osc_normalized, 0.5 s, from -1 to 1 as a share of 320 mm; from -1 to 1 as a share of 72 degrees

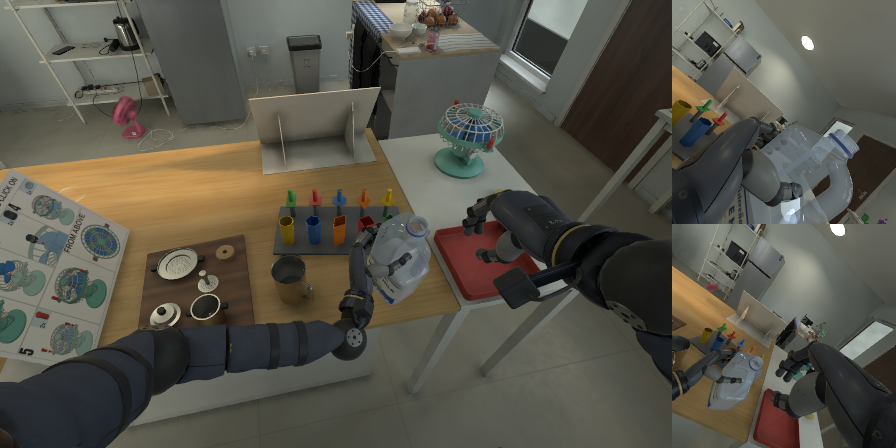R 459 -138 1252, 34 14 -93, 87 32 36, 20, tips 15 29 124, 24 64 125, 6 65 125, -10 40 66, -21 39 59. L 581 -30 1077, 71 -70 2, -67 -69 -26, 61, tips 14 -6 124, 20 -83 126, 3 -82 126, -12 -81 121, -26 -80 109. Base. Head 10 48. Camera 130 14 1620, 66 12 -74, 17 -98 0

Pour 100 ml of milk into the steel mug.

[0.000, 0.000, 0.000, 0.000, 0.000, 0.000, 0.58, 0.000, 0.000, 0.000, 0.000, 0.000, 0.000, 0.000, 0.000, 0.000, 0.000, 0.000, 0.000, 0.000, 0.000, 0.000, 0.099, 0.022, -0.034, -0.080, 0.027, 0.273, 0.03, 0.000, 0.000, 0.000, 0.000, 0.000, 0.000, 0.000, 0.000, 0.000, 0.000, 0.000, 0.000, 0.000, 0.000, 0.000, 0.000, 0.000, 0.000, 0.000, 0.000]
